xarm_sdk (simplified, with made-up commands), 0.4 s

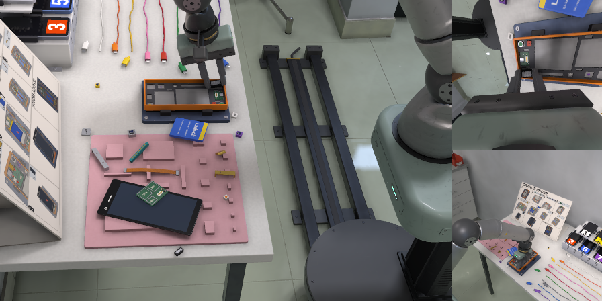R 490 -142 34, -26 0 -97, 97 0 -26, 24. Camera 645 898 918, -13 -68 -72, -99 10 8
arm.set_servo_cartesian([489.8, -141.5, 34.3, -165.0, 0.0, 89.9])
arm.set_gripper_position(182)

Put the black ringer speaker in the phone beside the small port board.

arm.set_servo_cartesian([489.7, -141.7, 32.8, -165.1, 0.0, 89.9])
arm.set_gripper_position(213)
